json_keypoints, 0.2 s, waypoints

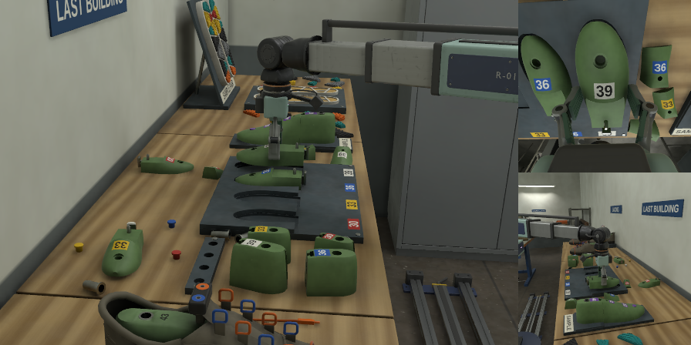R 635 -393 60, 0 1 -100, 0 -100 -1, 69. Camera 547 1041 517, 8 -94 -34, -100 -9 2
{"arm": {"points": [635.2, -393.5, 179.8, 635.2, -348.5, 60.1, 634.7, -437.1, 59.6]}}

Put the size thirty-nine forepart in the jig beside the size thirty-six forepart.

{"arm": {"points": [635.9, -392.8, 174.9, 635.7, -352.6, 55.1, 635.6, -431.5, 54.6]}}
